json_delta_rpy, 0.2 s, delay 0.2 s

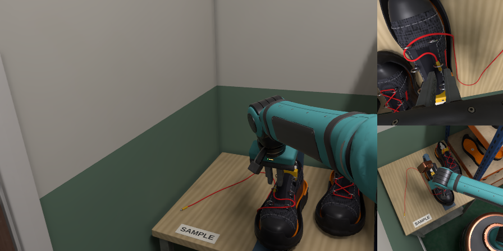R 511 393 134, 34 6 -94, -17 99 0, 15. Camera -238 77 615, 73 58 -36, 61 -79 -7

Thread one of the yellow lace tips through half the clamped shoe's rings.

{"arm": {"position": {"x": 2.6, "y": 1.2, "z": -7.9}, "rotation": {"roll": -4.1, "pitch": -0.7, "yaw": -0.6}, "grip": 0.11}}
